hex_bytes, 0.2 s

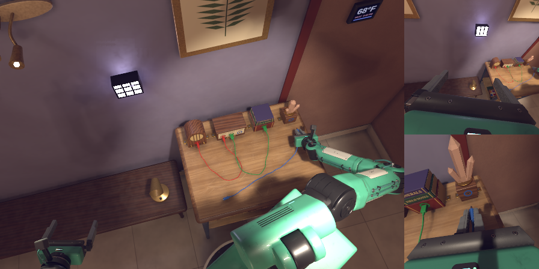R 441 1486 758, -11 59 80, 99 2 13, 11. L -425 936 178, -4 53 85, 100 8 -1, 110. Base. Camera 2381, -4 89 45, 100 5 0

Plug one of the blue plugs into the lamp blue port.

87F7EE9B68B47F7767FFF803803801800800800000800800800
